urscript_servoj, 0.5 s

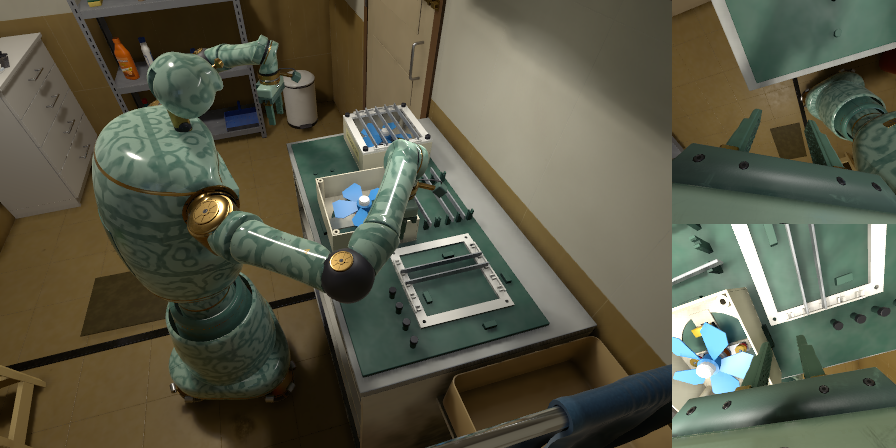R joints 121 66 -97 106 141 -120 102, 491 -351 963, -1 0 -100, -35 -94 0, 35. L joints 109 58 -73 122 154 -135 -106, 429 249 994, 0 0 -100, -69 -72 0, 60. Torso joints 212. Base. Camera 75 -841 1659, 31 61 -73, 87 -49 -4
servoj([2.1182, 1.1452, -1.6866, 1.8436, 2.4594, -2.0953, 1.7726]) # right
rq_move(174) # right
servoj([1.9061, 1.0093, -1.2738, 2.1373, 2.6963, -2.3575, -1.8574]) # left
rq_move(115) # left
set_torso([0.212])
set_base([0.000, 0.000, 0.0000])

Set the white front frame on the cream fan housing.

servoj([1.8851, 0.8553, -1.6077, 1.2882, 2.2509, -1.9533, 1.3558]) # right
servoj([1.9066, 1.0102, -1.2734, 2.1384, 2.6975, -2.3570, -1.8572]) # left
set_base([0.000, 0.000, 0.0002])
